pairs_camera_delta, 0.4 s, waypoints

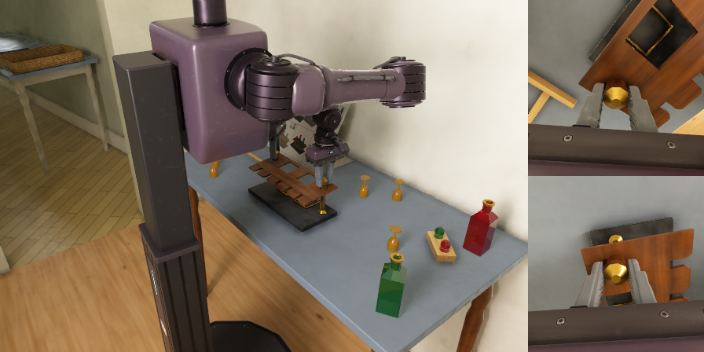R 184 15 1277, 3 87 49, -86 27 -44, 27. L 38 -80 1459, 2 87 49, -35 47 -81, 27. Base. Camera 780, -3 -87 -49

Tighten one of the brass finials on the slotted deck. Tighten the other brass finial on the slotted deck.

R: position x=-1 y=+0 z=+1 rotation rx=+1.5 ry=+43.4 rz=+24.1 grip=-27 | L: position x=+2 y=+0 z=+0 rotation rx=+0.4 ry=+43.6 rz=+23.9 grip=-27 | base forward=+0 left=+0 turn_left=+0.0
